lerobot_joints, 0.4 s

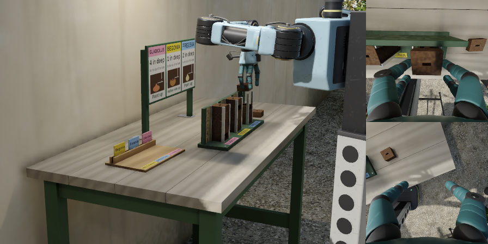R joints 83 104 -65 135 -84 89 -58, 353 -370 239, 25 0 -97, 1 -100 0, 69, tips 19 -43 131, 19 43 131, -19 92 115, -19 -92 115. L joints 96 22 -92 103 -81 88 13, 397 9 174, -6 -2 -100, 38 -92 -1, 51, tips 19 33 131, 19 -34 132, -19 -43 131, -19 43 131. Torso joints 702. Base. Camera -868 1554 498, 71 -66 -24, -68 -73 0
{"right_j1.pos": 83.1, "right_j2.pos": 103.7, "right_j3.pos": -65.5, "right_j4.pos": 135.3, "right_j5.pos": -84.0, "right_j6.pos": 88.9, "right_j7.pos": -57.8, "right_grip.pos": 62, "right_thumb_x.pos": 18.9, "right_thumb_y.pos": -42.7, "right_thumb_z.pos": 131.2, "right_index_x.pos": 18.6, "right_index_y.pos": 42.8, "right_index_z.pos": 131.0, "right_middle_x.pos": -18.6, "right_middle_y.pos": 91.9, "right_middle_z.pos": 114.9, "right_ring_x.pos": -18.6, "right_ring_y.pos": -92.2, "right_ring_z.pos": 115.2, "left_j1.pos": 96.4, "left_j2.pos": 21.6, "left_j3.pos": -92.3, "left_j4.pos": 102.9, "left_j5.pos": -80.6, "left_j6.pos": 88.1, "left_j7.pos": 13.5, "left_grip.pos": 46, "left_thumb_x.pos": 18.6, "left_thumb_y.pos": 33.1, "left_thumb_z.pos": 130.9, "left_index_x.pos": 18.6, "left_index_y.pos": -34.2, "left_index_z.pos": 131.7, "left_middle_x.pos": -18.6, "left_middle_y.pos": -42.7, "left_middle_z.pos": 131.1, "left_ring_x.pos": -18.6, "left_ring_y.pos": 43.0, "left_ring_z.pos": 131.2, "t1.pos": 702.4, "forward.pos": 0.0, "left.pos": 0.0, "turn_left.pos": 0.0}

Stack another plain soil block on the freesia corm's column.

{"right_j1.pos": 83.1, "right_j2.pos": 103.7, "right_j3.pos": -65.5, "right_j4.pos": 135.3, "right_j5.pos": -84.0, "right_j6.pos": 88.9, "right_j7.pos": -57.8, "right_grip.pos": 62, "right_thumb_x.pos": 18.8, "right_thumb_y.pos": -42.7, "right_thumb_z.pos": 131.2, "right_index_x.pos": 18.6, "right_index_y.pos": 43.7, "right_index_z.pos": 131.4, "right_middle_x.pos": -18.6, "right_middle_y.pos": 91.7, "right_middle_z.pos": 115.1, "right_ring_x.pos": -18.6, "right_ring_y.pos": -91.7, "right_ring_z.pos": 115.5, "left_j1.pos": 95.9, "left_j2.pos": 21.6, "left_j3.pos": -92.8, "left_j4.pos": 103.2, "left_j5.pos": -81.2, "left_j6.pos": 87.5, "left_j7.pos": 13.7, "left_grip.pos": 32, "left_thumb_x.pos": 18.6, "left_thumb_y.pos": 25.3, "left_thumb_z.pos": 129.9, "left_index_x.pos": 18.6, "left_index_y.pos": -21.6, "left_index_z.pos": 129.6, "left_middle_x.pos": -18.6, "left_middle_y.pos": -42.9, "left_middle_z.pos": 131.1, "left_ring_x.pos": -18.6, "left_ring_y.pos": 43.7, "left_ring_z.pos": 131.0, "t1.pos": 702.4, "forward.pos": 0.0, "left.pos": 0.0, "turn_left.pos": 0.0}
